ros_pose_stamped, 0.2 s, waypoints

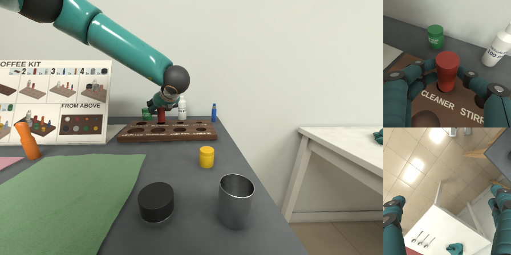R 394 -195 1211, 0 0 -100, 0 100 0, 126, tips 0 -75 146, 12 74 147, -12 74 147. L 497 576 935, 29 80 -52, 94 -34 0, 27, tips 0 22 145, 12 -22 146, -12 -21 147. Base. Head 46 21. Camera 173 67 1079, 65 67 -35, 72 -70 0
right_pose: {position: {x: 0.3937, y: -0.1954, z: 1.2112}, orientation: {x: 0.000, y: 1.000, z: 0.001, w: 0.001}}
right_gripper: {position: 0.1261}
right_thumb: {thumb_x: 0.0000, thumb_y: -0.0749, thumb_z: 0.1456}
right_index: {index_x: 0.0115, index_y: 0.0736, index_z: 0.1467}
right_middle: {middle_x: -0.0115, middle_y: 0.0736, middle_z: 0.1467}
left_pose: {position: {x: 0.4972, y: 0.5759, z: 0.9348}, orientation: {x: -0.712, y: -0.503, z: -0.402, w: 0.282}}
left_gripper: {position: 0.0266}
left_thumb: {thumb_x: 0.0000, thumb_y: 0.0220, thumb_z: 0.1454}
left_index: {index_x: 0.0115, index_y: -0.0221, index_z: 0.1464}
left_middle: {middle_x: -0.0115, middle_y: -0.0213, middle_z: 0.1466}
base: {forward: 0.0000, left: 0.0000, turn_left: 0.000}
head: {pan: 0.799, tilt: 0.360}

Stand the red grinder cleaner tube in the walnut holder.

right_pose: {position: {x: 0.3938, y: -0.1955, z: 1.2111}, orientation: {x: 0.000, y: 1.000, z: 0.000, w: 0.008}}
left_pose: {position: {x: 0.4976, y: 0.5762, z: 0.9352}, orientation: {x: -0.716, y: -0.499, z: -0.397, w: 0.285}}
left_gripper: {position: 0.0120}
left_thumb: {thumb_x: 0.0000, thumb_y: 0.0157, thumb_z: 0.1437}
left_index: {index_x: 0.0115, index_y: -0.0175, index_z: 0.1453}
left_middle: {middle_x: -0.0115, middle_y: -0.0157, middle_z: 0.1449}
